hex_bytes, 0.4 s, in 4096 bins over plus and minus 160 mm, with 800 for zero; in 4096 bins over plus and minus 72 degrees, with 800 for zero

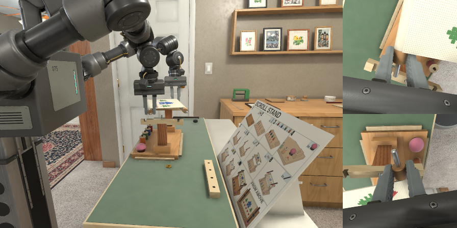R -85 168 723, -2 99 17, -99 0 -13, 20. L 21 168 973, 2 98 -18, -99 -1 -13, 20. Base. Camera 399, 0 24 97, 100 1 0

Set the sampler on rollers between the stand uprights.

55A8B590D82F80591AFF36876AF84D7CC7FD918FF3800800800
